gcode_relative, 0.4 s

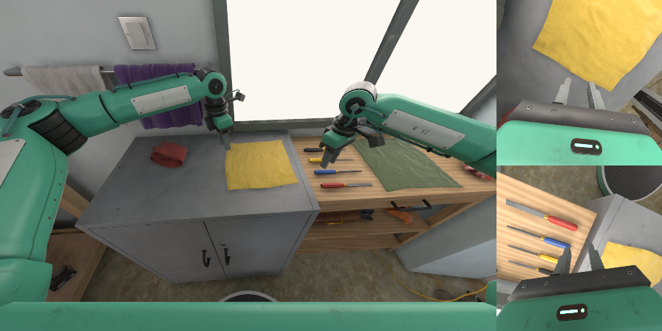R 535 -267 990, -1 1 -100, -57 82 1, 33. L 617 83 1001, -3 -9 -100, -88 -47 7, 33. Base. Head 0 45. Camera 137 -1 1372, 70 0 -71, 0 -100 0

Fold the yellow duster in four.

T1 G91 G1 X-0.7 Y14.1 Z-1.8 A0.0 B0.1 C-16.7 S33.2
T2 G91 G1 X-25.6 Y-4.5 Z-2.9 A1.0 B-1.0 C-3.5 S33.2
